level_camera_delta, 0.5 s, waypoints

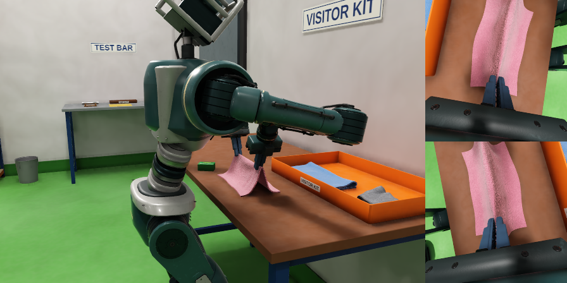R 158 335 1210, -13 90 41, 95 0 30, 4. L 101 336 1409, 13 91 -40, -96 0 -29, 4. Base. Camera 434, 0 20 98, 100 1 0

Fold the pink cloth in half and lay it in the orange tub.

R559426469501504488496 L558427467504495490496 B500500500
